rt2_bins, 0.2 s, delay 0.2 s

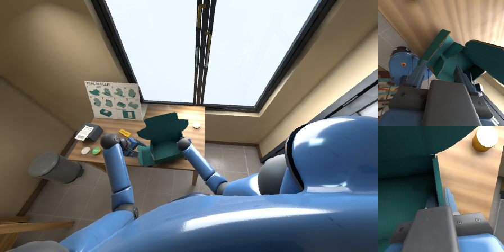R 518 -122 25, 49 -13 -86, 1 -99 15, 21. L 501 172 139, 15 -30 -94, 48 -81 34, 71. Base. Camera 97 -21 861, 55 -17 -82, -30 -95 0

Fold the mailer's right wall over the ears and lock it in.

0 128 128 128 128 128 128 200 126 137 120 122 115 100 62 128 128 128
